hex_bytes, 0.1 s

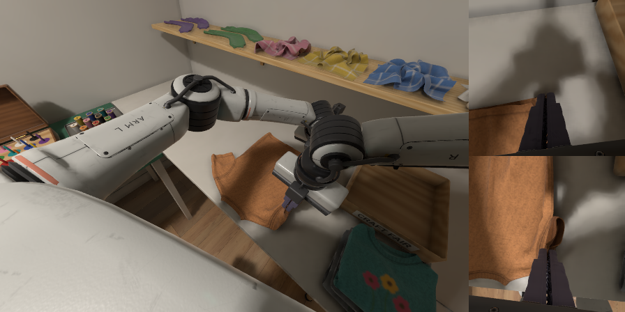R 148 412 178, 3 100 8, 69 4 -72, 3. L 314 459 400, 39 88 27, 69 -9 -72, 3. Base. Head 24 49. Camera 1281, 0 76 65, 100 0 0

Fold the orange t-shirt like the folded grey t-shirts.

8007847A37DA8387EEFFF8017D37E07C380C815FFF800800800800800
